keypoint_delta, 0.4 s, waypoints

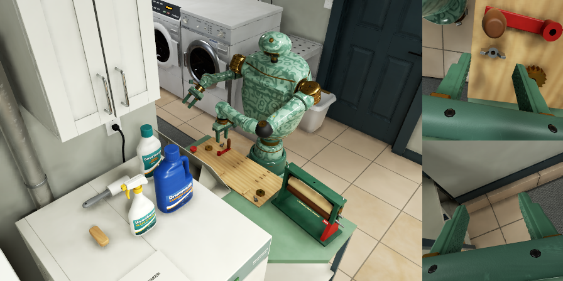R -151 1223 1972, -64 65 -41, -55 -1 84, 62. L 75 1231 1608, 0 100 0, -75 0 -66, 52. Base. Camera 2098, 1 61 79, 100 -1 0

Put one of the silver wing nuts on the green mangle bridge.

R500500500 L502543499497499501497500501 B500500500
